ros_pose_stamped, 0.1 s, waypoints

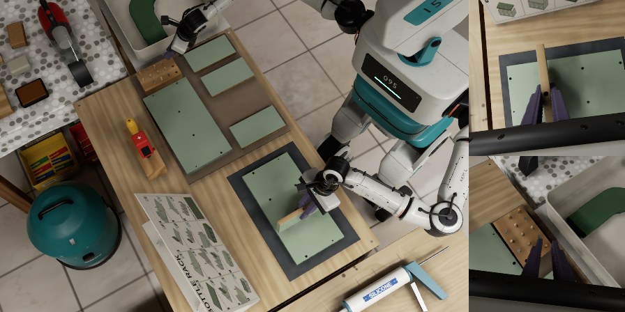R 469 -691 96, 28 -42 -86, -84 -54 0, 20. L 536 67 109, 33 -7 -94, -20 -98 0, 16. Base. Camera 937 314 1628, -22 -32 -92, -75 66 -5
right_pose: {position: {x: 0.4686, y: -0.6908, z: 0.0964}, orientation: {x: 0.847, y: -0.463, z: 0.229, w: 0.123}}
right_gripper: {position: 0.0198}
left_pose: {position: {x: 0.5359, y: 0.0667, z: 0.1092}, orientation: {x: 0.980, y: -0.099, z: 0.171, w: 0.016}}
left_gripper: {position: 0.0156}
base: {forward: 0.0000, left: 0.0000, turn_left: 0.000}

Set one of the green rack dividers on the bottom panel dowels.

right_pose: {position: {x: 0.4684, y: -0.6908, z: 0.0965}, orientation: {x: 0.847, y: -0.463, z: 0.229, w: 0.123}}
left_pose: {position: {x: 0.5373, y: 0.0666, z: 0.0919}, orientation: {x: 0.981, y: -0.098, z: 0.169, w: 0.019}}
left_gripper: {position: 0.0000}
base: {forward: -0.0005, left: 0.0000, turn_left: 0.000}
